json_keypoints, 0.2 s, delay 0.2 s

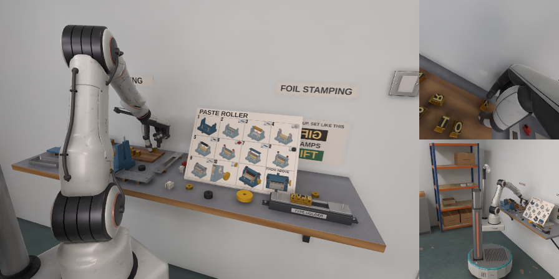R 573 400 44, 5 1 -100, 98 21 5, 22, tips 22 36 177, 21 97 178, 9 62 105, -14 57 94, -30 55 85. Base. Camera -119 -447 452, 76 56 -33, 60 -80 2
{"arm": {"points": [566.7, 398.2, 164.0, 552.2, 395.2, 43.0, 593.4, 404.2, 45.3], "thumb": [21.9, 35.9, 176.8], "index": [21.4, 97.0, 178.2], "middle": [9.3, 61.9, 105.5], "ring": [-13.9, 56.8, 94.0], "little": [-30.1, 55.2, 84.8]}, "base": [0.0, 0.0, 0.000]}

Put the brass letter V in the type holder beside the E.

{"arm": {"points": [566.1, 398.3, 158.9, 552.1, 395.6, 37.9, 592.9, 404.5, 40.2], "thumb": [21.8, 36.1, 176.8], "index": [21.4, 96.8, 178.4], "middle": [9.2, 61.3, 104.9], "ring": [-14.0, 56.9, 93.7], "little": [-30.4, 55.1, 84.7]}, "base": [0.0, -0.1, 0.000]}
